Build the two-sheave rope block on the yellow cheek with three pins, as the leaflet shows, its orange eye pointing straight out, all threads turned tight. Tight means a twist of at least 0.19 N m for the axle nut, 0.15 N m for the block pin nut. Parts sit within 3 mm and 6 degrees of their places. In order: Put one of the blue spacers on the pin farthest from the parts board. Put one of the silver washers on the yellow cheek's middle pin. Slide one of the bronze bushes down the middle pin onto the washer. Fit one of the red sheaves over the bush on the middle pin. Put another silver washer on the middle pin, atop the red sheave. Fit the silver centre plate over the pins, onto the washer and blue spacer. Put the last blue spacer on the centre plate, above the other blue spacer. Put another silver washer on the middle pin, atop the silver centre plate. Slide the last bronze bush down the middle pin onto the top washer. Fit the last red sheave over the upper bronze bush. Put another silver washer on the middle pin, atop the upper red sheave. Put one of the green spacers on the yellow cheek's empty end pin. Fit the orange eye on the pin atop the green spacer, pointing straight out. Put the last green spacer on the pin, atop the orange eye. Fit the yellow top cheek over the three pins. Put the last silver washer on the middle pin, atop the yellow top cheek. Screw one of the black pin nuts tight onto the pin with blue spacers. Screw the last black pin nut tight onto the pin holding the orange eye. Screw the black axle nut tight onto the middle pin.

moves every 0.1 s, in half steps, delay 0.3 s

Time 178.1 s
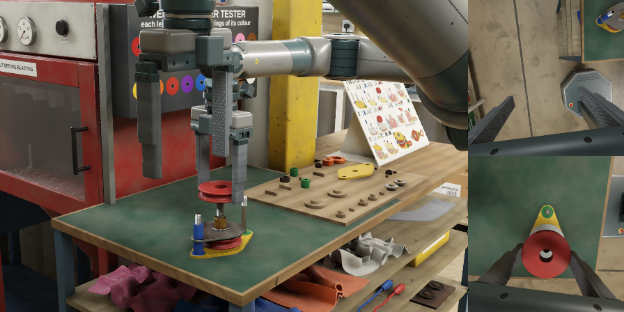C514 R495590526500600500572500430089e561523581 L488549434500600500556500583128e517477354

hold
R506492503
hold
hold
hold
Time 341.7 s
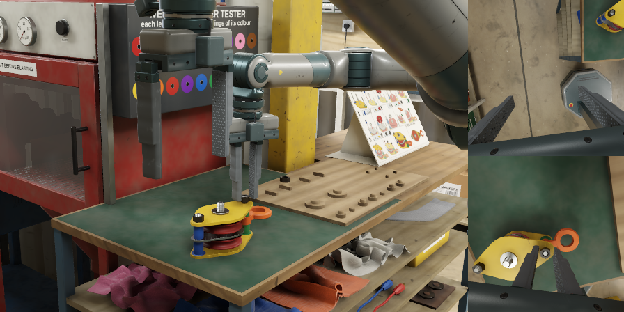C514 R507596541500600499575500566029e573531596 L488549434500600500556500583128e517477354

R504498501502402500500
R502498500500438500500
R502498500500468500500
hold
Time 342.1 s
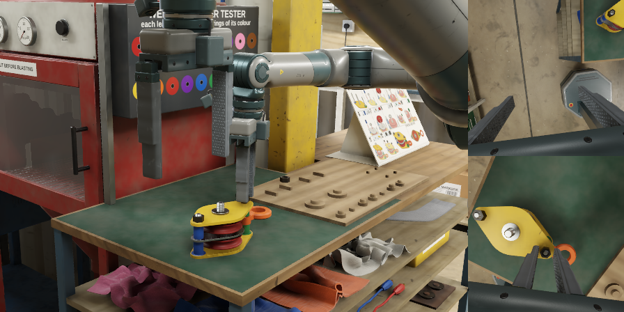C514 R507596541500600500515500599029e573530596 L488549434500600500556500583128e517477354

R504498501500496500480
hold
hold
hold
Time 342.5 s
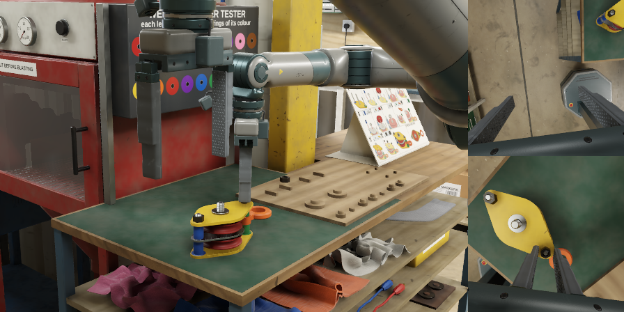C514 R507596541500600499500501600020e573530596 L488549434500600500556500583128e517477354

hold
hold
R502498500500524500500
R502498500500550500500
R502498500500586500500
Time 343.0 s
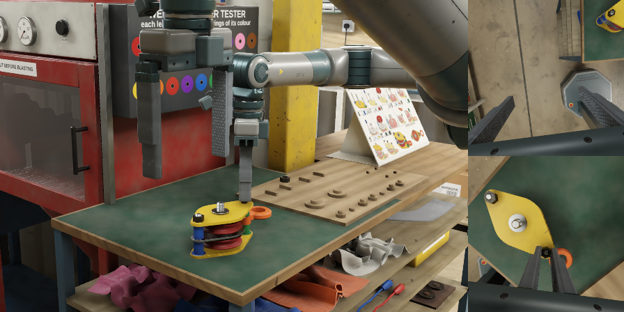C514 R507596541500600499500501600018e573530596 L488549434500600500556500583128e517477354

R502498500500614500500
R502498502500634500500
R504498503500642500500
R504498503500644500500
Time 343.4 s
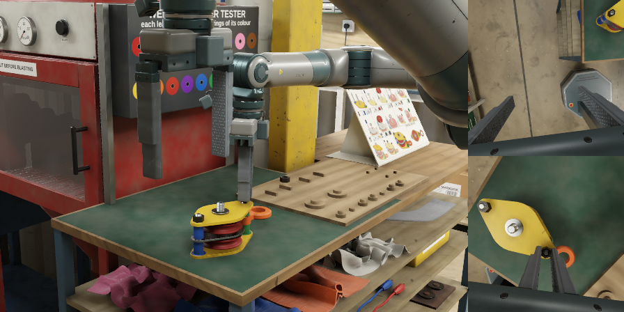C514 R507596541500600500521500598018e573530596 L488549434500600500556500583128e517477354

R504498503500646500500
R504498503500646500500
R504498503500646500500
R504498503500646500500
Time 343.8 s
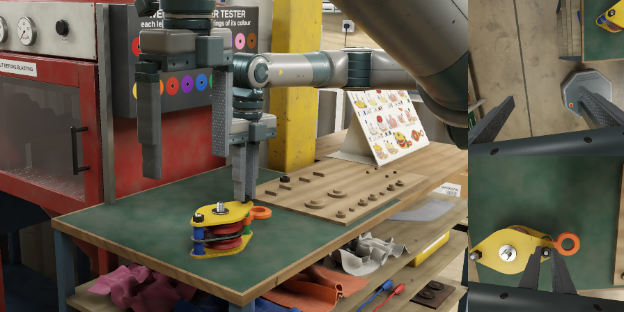C514 R507596541500600500587500549018e573532596 L488549434500600500556500583128e517477354

R504498503498646500500
R506498503498648500500
R506498503498648500500
R506498503500646498500
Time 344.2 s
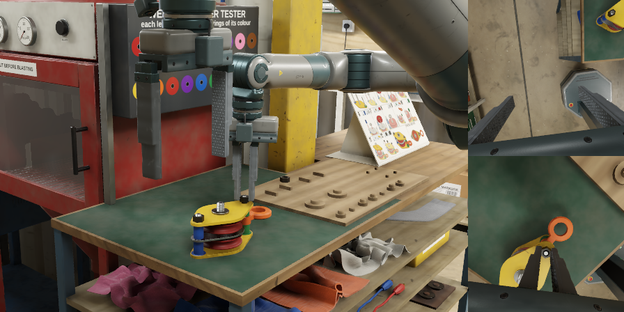C514 R507596541500600500596500471018e573533596 L488549434500600500556500583128e517476354

R506498503500646498500
R506498501500646498500
R506498501500646498500
R506498501498646498500
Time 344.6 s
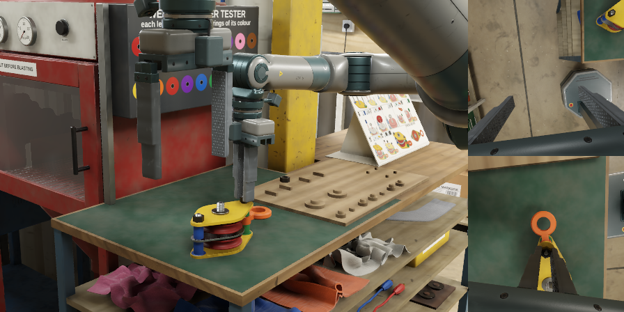C514 R507596541500600499545500411018e573535596 L488549434500600500556500583128e517476354

R506498501498646498500
R506498501498646498500
R506498501498646500500
R506498501500646500500
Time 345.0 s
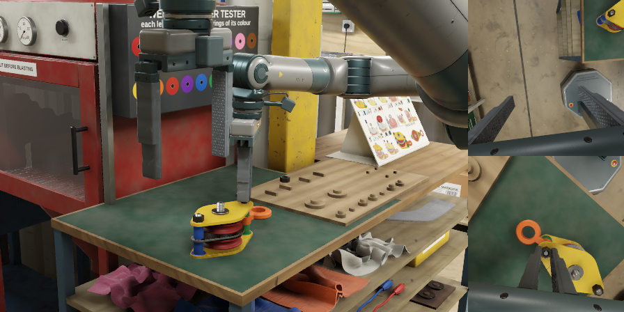C514 R507596541500600500467500406018e573537595 L488549434500600500556500583128e517477354

R506498499500646500500
R506498499498646498500
R504498499498644500500
R504498499498624500500
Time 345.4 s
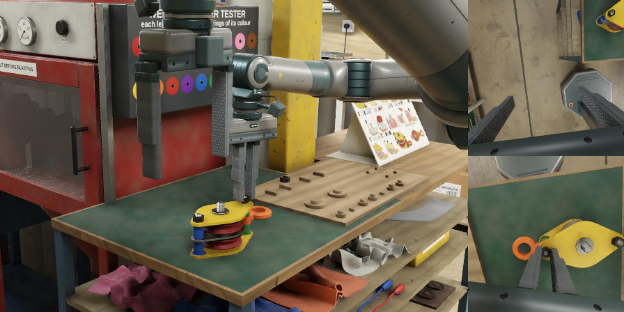C514 R507596541500600500409500458018e573539595 L488549434500600500556500583128e517477354

R504498499498598500511
R504498499498562500500
hold
hold
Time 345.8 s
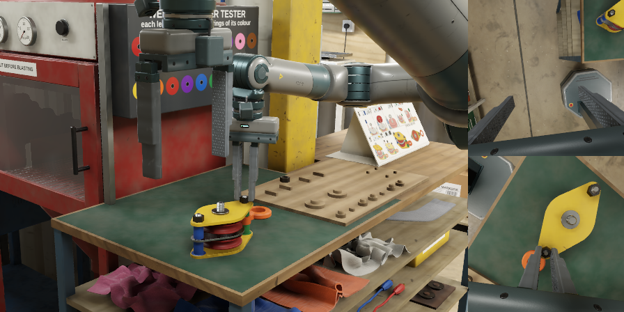C514 R507596541500600500405500532019e573542594 L488549434500600500556500583128e517477354

R502498500500500500500
R502498500500478500500
R502498500500452500500
R504498501500416500500
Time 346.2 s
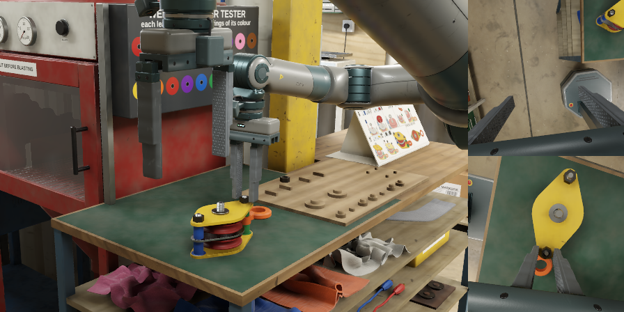C514 R507596541500600499413500550029e573542594 L488549434500600500556500583128e517477354

R504498501502386500500
R504498501502366502500
R502498500500358502500
R502498500500356500500
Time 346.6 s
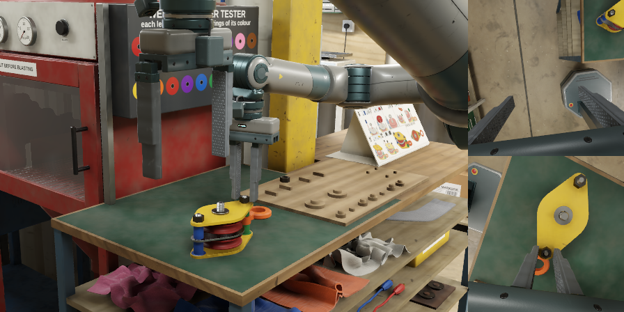C514 R507596541500600499403500524029e573541595 L488549434500600500556500583128e517477354

R502498500500354500500
R502498500500354500500
R504498501500354502500
R504498501500354502500
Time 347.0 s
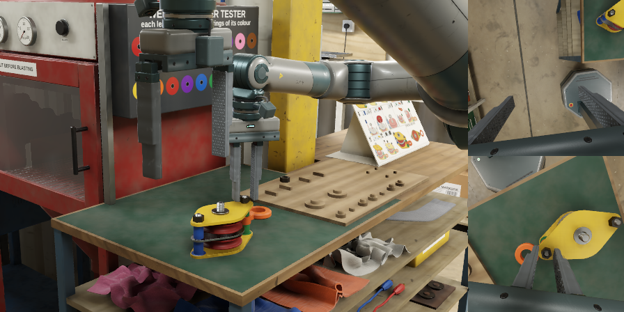C514 R507596541500600500414500449029e573538595 L488549434500600500556500583128e517477354

R504496501500354502500
R502496500500354502500
R502498500500354500500
R504498501500354500500
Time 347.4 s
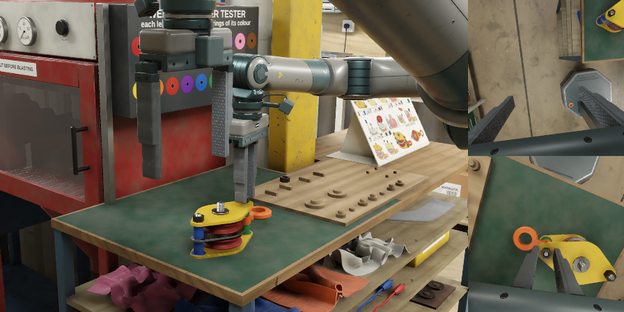C514 R507596541500600500467500406029e573537595 L488549434500600500556500583128e517477354

R504498501500354500500
R504498501500354502500
R502498500500354502500
R502498500500354502500
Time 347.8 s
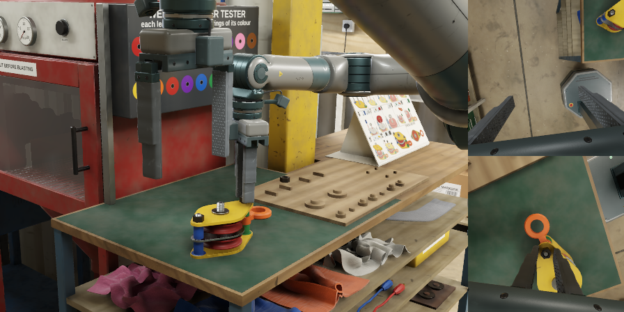C514 R507596541500600500554499416029e573534596 L488549434500600500556500583128e517477354

R502498500500354500500
R504498501502354500500
R504498501502354502500
R504498501500352502500
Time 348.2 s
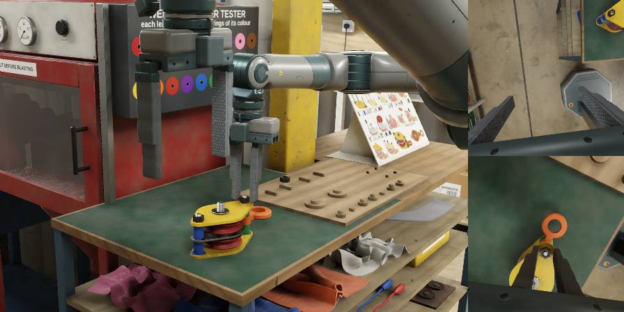C514 R507596541500600499598500481029e573533596 L488549434500600500556500583128e517477354

R502498500500352500500
R502498500500354500500
R502498500500358500500
R504498501500376500500
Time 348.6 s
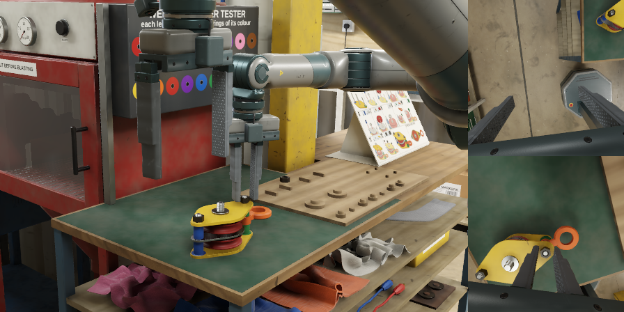C514 R508596541500600500582500558029e573531596 L488549434500600500556500583128e517477354

R504498501500402500500
R504498501500438502500
R502498500500468502500
hold
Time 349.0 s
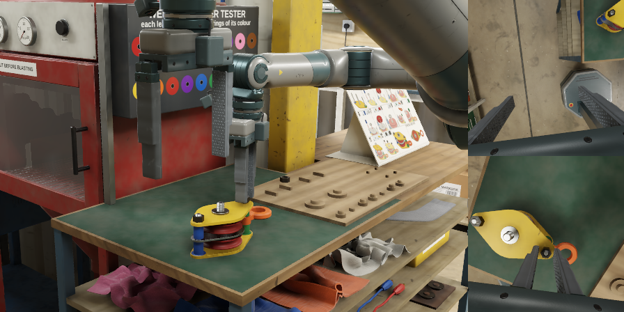C514 R507596541500600499520501598029e573530596 L488549434500600500556500583128e517477354

R502498500500496500480
hold
hold
hold
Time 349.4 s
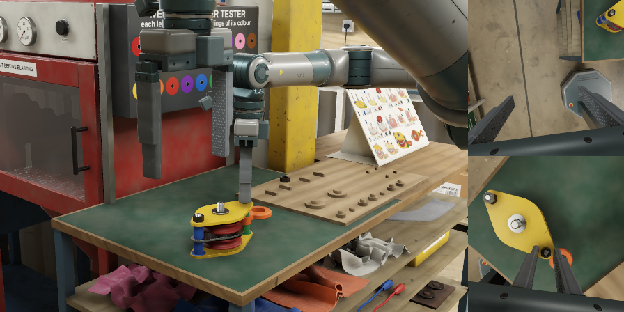C514 R507596541500600499500501600029e573530596 L488549434500600500556500583128e517477354

hold
hold
R504498501500522500500
R504498501500548500500
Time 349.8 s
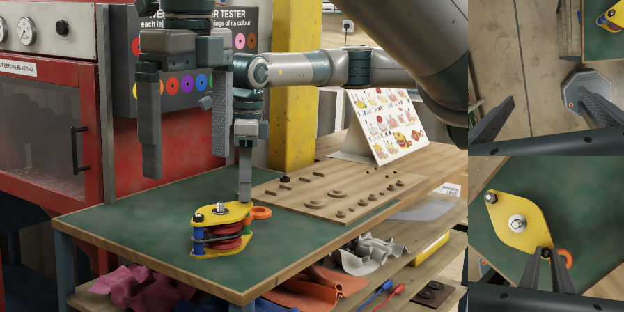C514 R507596541500600499500501600018e573530596 L488549434500600500556500583128e517477354

R504498501500586500500
R504498501500616500500
R504498501500634500500
R504498501500642500500
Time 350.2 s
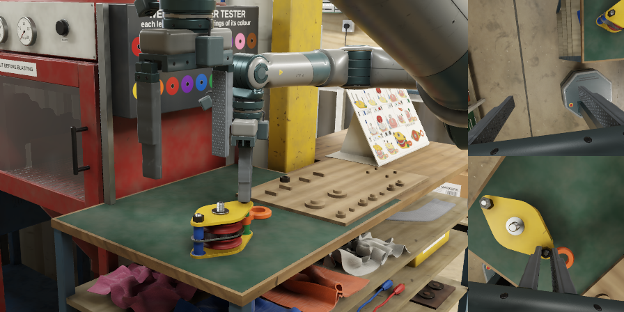C514 R507596541500600499521501598018e573530596 L488549434500600500556500583128e517477354

R504498501500644500500
R504498501498646500500
R504498503498646500500
R504498503498648500500
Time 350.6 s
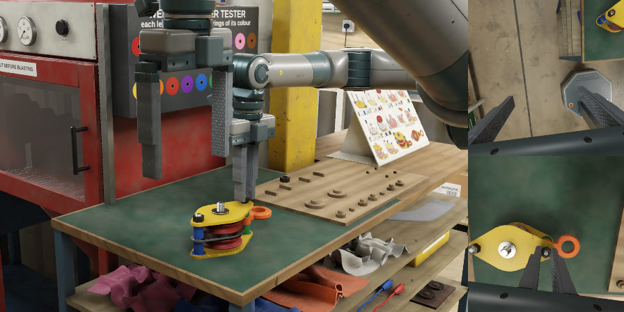C514 R507596541500600500582500557018e573532596 L488549434500600500556500583128e517477354

R504498503498648500500
R504498503500648500500
R504498503500646498500
R504498501500646498500
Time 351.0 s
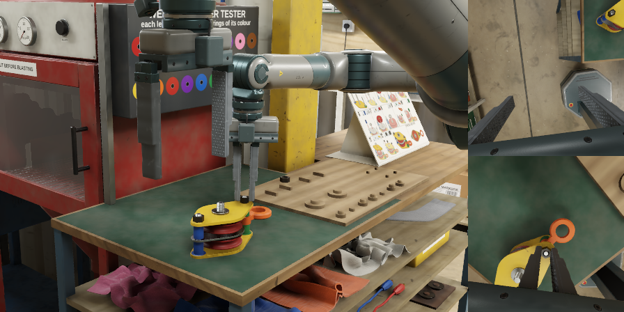C514 R507596541500600499598500480018e573533596 L488549434500600500556500583128e517477354

R506498501498646498500
R506498501498646500500
R506498501498646500500
R506498501498646500500
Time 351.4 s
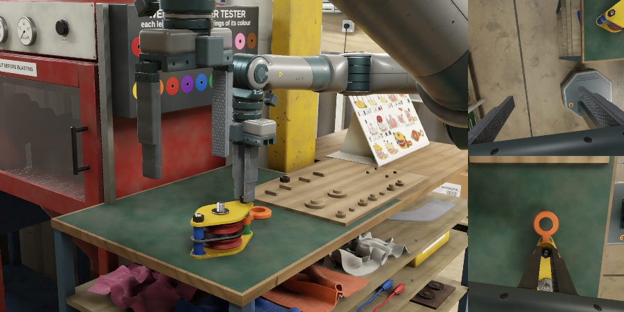C514 R507596541500600500554500416018e573535596 L488549434500600500556500583128e517477354

R506498501498646498500
R506498501498646498500
R506498501498646498500
R506498501498646498500
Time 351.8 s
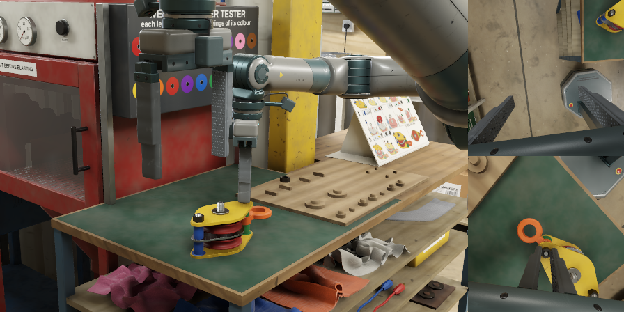C514 R507597541499600500477499403018e573537596 L488549434500600500556500583128e517477354

R506498501498646498500
R506498501498648498500
R504498501500648498500
R504498501500644498500
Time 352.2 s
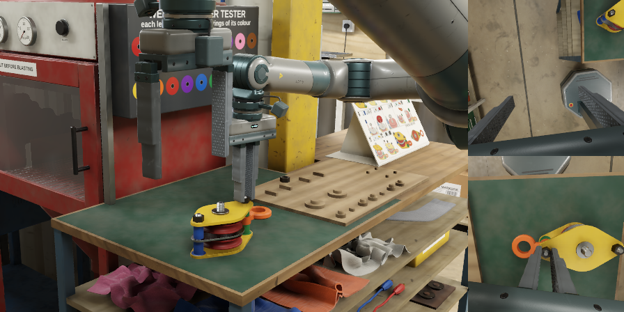C514 R507597541500600499414499449018e573539595 L488549434500600500556500583128e517477354

R504498501500624498500
R504498501500598500511
R504498501500562500500
hold
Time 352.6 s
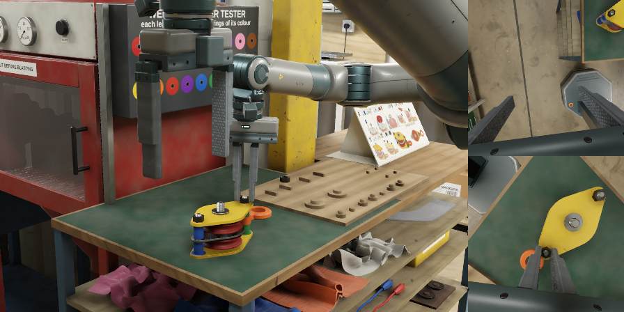C514 R507597541500600500401500517018e573541595 L488549434500600500556500583128e517477354

hold
R502498498498500500500
R502498498498478500500
R504498501500452500500
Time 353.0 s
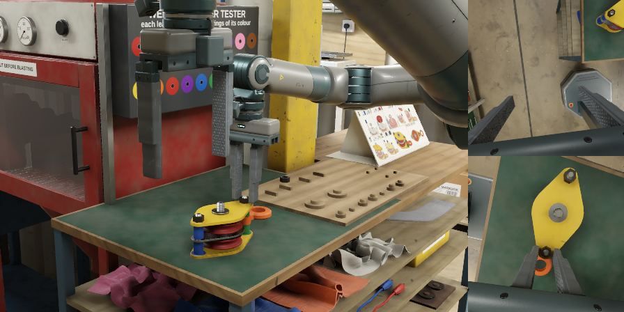C514 R507597541499600500413500550029e573542594 L488549434500600500556500583128e517477354

R504498501500416500500
R504498501502386500500
R502498500500366500500
R502498500500358500500
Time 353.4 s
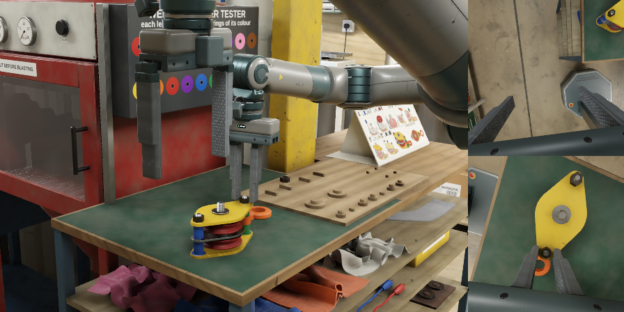C514 R507597541500600499405500531029e573542594 L488549434500600500556500583128e517477354

R502498500500354502500
R504498501500354502500
R504498501500354502500
R504498501500354502500
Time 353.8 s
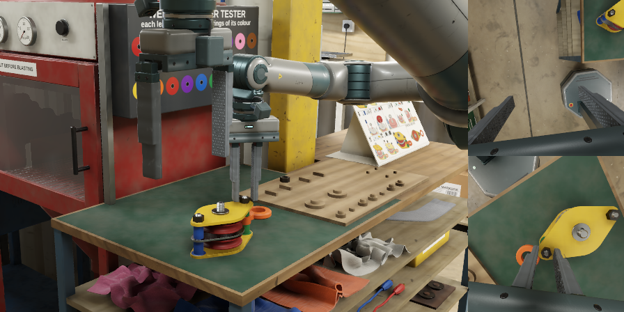C514 R507597541501600500409500458029e573539595 L488549434500600500556500583128e517477354

R502498500500354500500
R502498500500354502500
R502498500500354502500
R504498501500354502500
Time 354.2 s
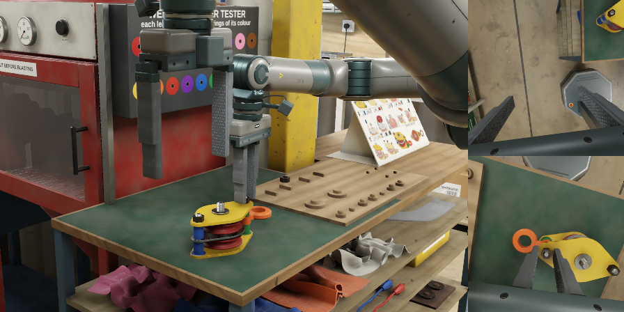C514 R508597541500600499467500405029e573537595 L488549434500600500556500583128e517477354

R504498501502354500500
R504498501502354500500
R502498500500354500500
R502498500500354500500
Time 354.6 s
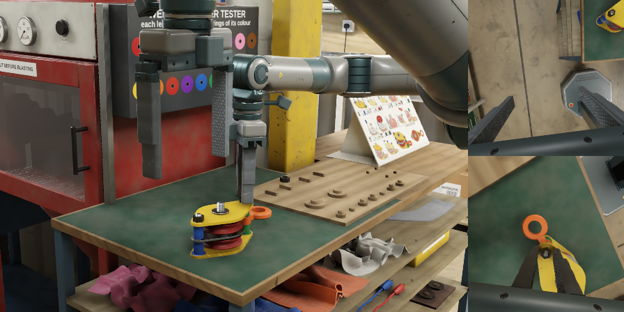C514 R508597541500600499545499411029e573535596 L488549434500600500556500583128e517477354

R502498500500354502500
R504498501500354502500
R504498501500354502500
R504498501500354500500
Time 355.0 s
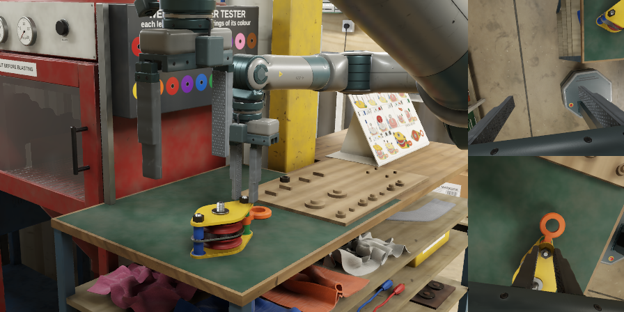C514 R507597541500600500596500471029e573533596 L488549434500600500556500583128e517477354

R502498500500354500500
R502498500502354500500
R502498500502354500500
R504498501500356500500
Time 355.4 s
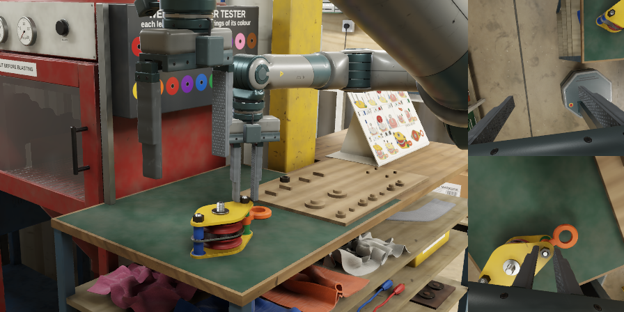C514 R508597541500600499587500549029e573532596 L488549434500600500556500583128e517477354

R504498501500376500500
R504498501500400500500
R502498500500438502500
hold
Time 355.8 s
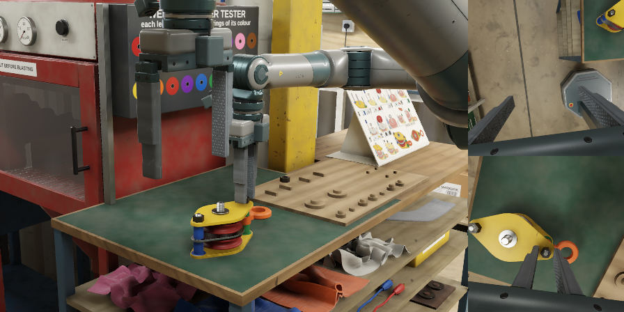C514 R507597541500600500528500596029e573531596 L488549434500600500556500583128e517477354

R502498500500488500500
R504498501500496500480
hold
hold
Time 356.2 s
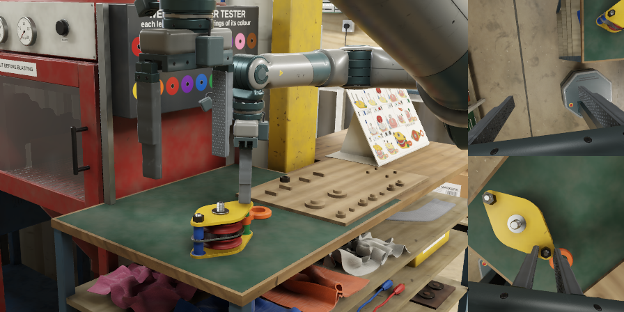C514 R507597541500600499501501600029e573530596 L488549434500600500556500583128e517477354

hold
hold
hold
R502498500500522500500
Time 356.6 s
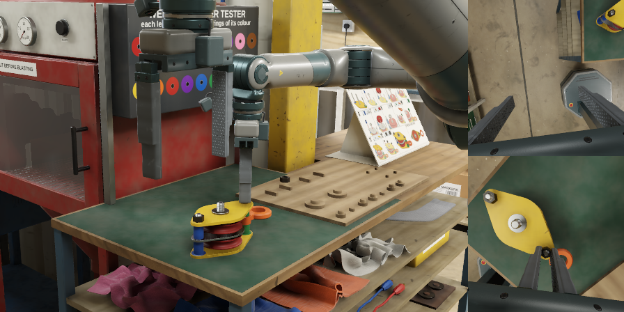C514 R507597541500600500500500600018e573530596 L488549434500600500556500583128e517477354

R502498500500546500500
R502498500500582500500
R502498500500610500500
R502498500500628500500
R504498503500636500500
